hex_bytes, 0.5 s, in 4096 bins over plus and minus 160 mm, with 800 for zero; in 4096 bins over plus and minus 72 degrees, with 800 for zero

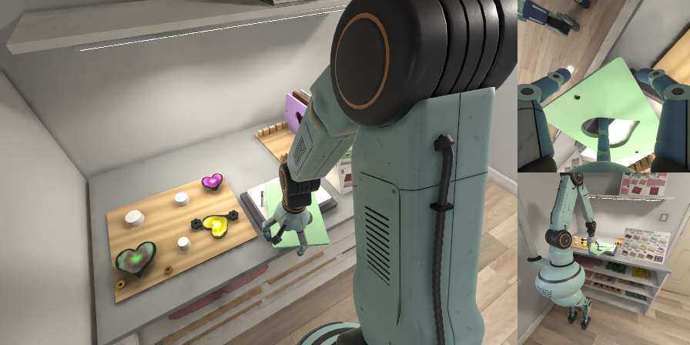R 86 639 360, -1 100 1, -49 -1 87, 104, tips 0 -60 147, 52 30 147, -52 30 147. Base. Head -27 46. Camera 1561, 0 72 69, 100 0 0

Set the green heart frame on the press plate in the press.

8008008008008008005BD80083D8007ED7EB7FF8457E0800800800800800800
